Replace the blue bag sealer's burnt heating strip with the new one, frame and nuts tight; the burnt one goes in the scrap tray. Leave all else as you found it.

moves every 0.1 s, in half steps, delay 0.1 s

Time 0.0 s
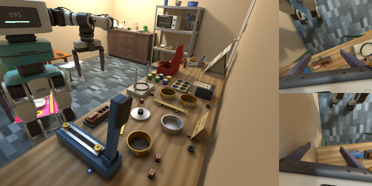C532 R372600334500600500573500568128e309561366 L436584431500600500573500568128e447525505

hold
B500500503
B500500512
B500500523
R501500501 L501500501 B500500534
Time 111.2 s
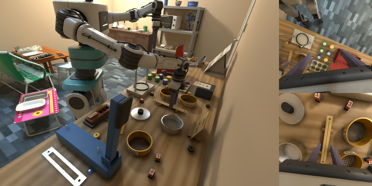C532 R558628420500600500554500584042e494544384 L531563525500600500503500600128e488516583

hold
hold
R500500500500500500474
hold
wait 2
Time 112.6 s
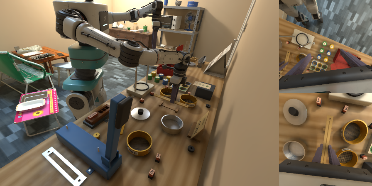C532 R558617420500600500554500584023e494540382 L531563525500600500503500600128e488516583

R476432465499508501500e482470453
R465460445500512503500e468482442
R458484432501516501500e459490433
R458496435500514500500
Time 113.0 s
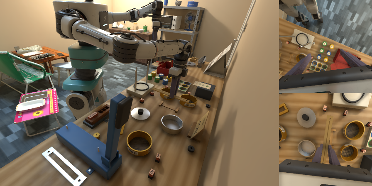C532 R552604410500600500560500580023e490533371 L531563525500600500503500600128e488516583

R464500446500512500500
R475500460500508503500
R483500474500506503500
R492500489
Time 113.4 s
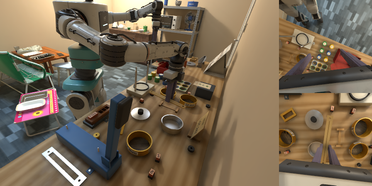C532 R545604399500600500566500575023e481533360 L531563525500600500503500600128e488516583

hold
R500500500
hold
B500500499
B500500491
B500500476
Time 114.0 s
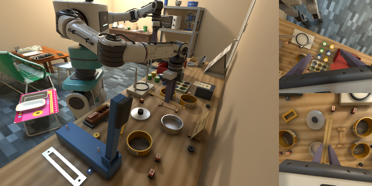C532 R544604398500600500567500574023e480533359 L531563525500600500503500600128e488516583

R500496497 L500496497 B500500459
R499496496 B500500446
L500498497 B500500438
R499500499 B500500435
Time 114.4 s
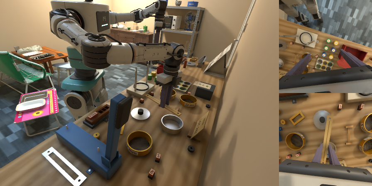C532 R535604383500600500575500566023e467532352 L536563511500600500515500599128e500516574

L500500500 B500500437
B500500445
B500500456
B500500471
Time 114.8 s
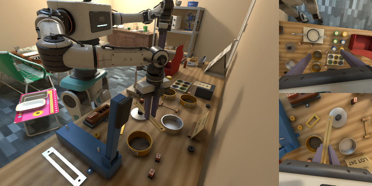C532 R515604362500600500586500551023e442532344 L541563487500600500533500594128e518516555

R503500503 B500500487
R503504503 L501504504
hold
hold
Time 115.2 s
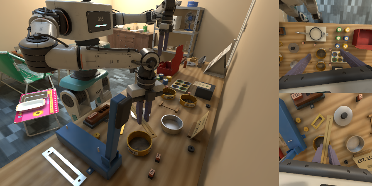C532 R509604357500600500589500546023e436533343 L542563480500600500539500592128e522516550

R500500500 L499500499
hold
hold
R475496497500492500500
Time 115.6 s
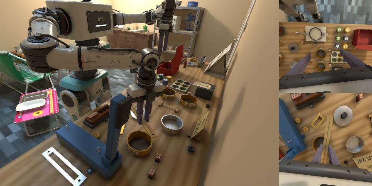C532 R509604357500600500589500546023e436533343 L542563480500600500538500592128e522516550

R443498491500484500500
R417502487500478500500
R402504487501472501500
R394504487501470501500
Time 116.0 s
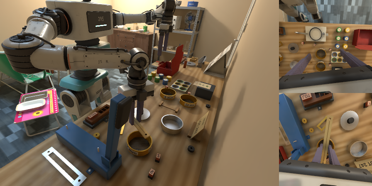C532 R498604355500600499583500555023e425532339 L542563480500600500538500592128e522516550

R393506485501470501500
R391506484501470501500
R391506484501470501500
R395504480500472503500
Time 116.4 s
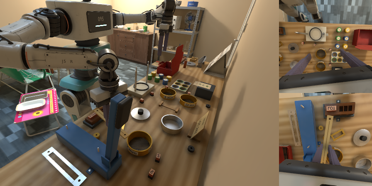C532 R475605352501600500568500573023e402529335 L542563480500600500538500592128e522516550

R405504473500476503500
R428510461501486501500
R452516457
R476520470
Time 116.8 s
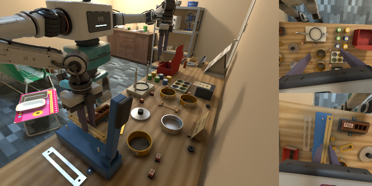C532 R454607345500600500554500584023e381523338 L542563480500600500538500592128e522516550

R490524487
R497516494
hold
R500500500
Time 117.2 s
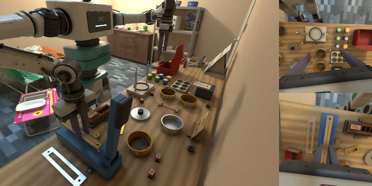C532 R451611341500600500554500584023e379523338 L542563480500600500538500592128e522516550

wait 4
R501498501
hold
hold
hold
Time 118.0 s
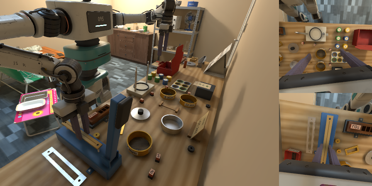C532 R451611341500600500554500584023e379523338 L542563480500600500538500592128e522516550

R500502500
R500504500
R499508499
R499510499
R500510500
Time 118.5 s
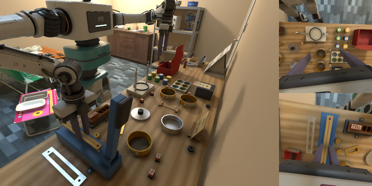C532 R451612341500600500554500584023e379523338 L542563480500600500538500592128e522516550

R501508501
R500508500
R500510500
R500510500
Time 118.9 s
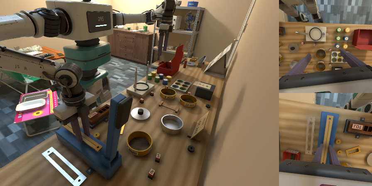C532 R451614341500600500555500584023e380523338 L542563480500600500538500592128e522516550

R500510500
R500510500
R500508500
R500508500
